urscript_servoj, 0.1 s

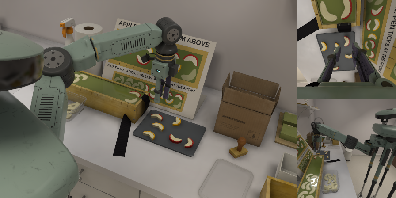R joints -55 114 86 77 67 99 -128, 776 133 108, 0 0 -100, 97 23 0, 33. Torso joints 618. Base. Camera 48 -428 723, 63 53 -57, 68 -73 8
servoj([-0.9646, 1.9888, 1.5007, 1.3446, 1.1750, 1.7304, -2.2308])
rq_move(186)
set_torso([0.618])
set_base([0.000, 0.000, 0.0000])

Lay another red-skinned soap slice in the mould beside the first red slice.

servoj([-0.9769, 1.9437, 1.5338, 1.3938, 1.2044, 1.6677, -2.2647])
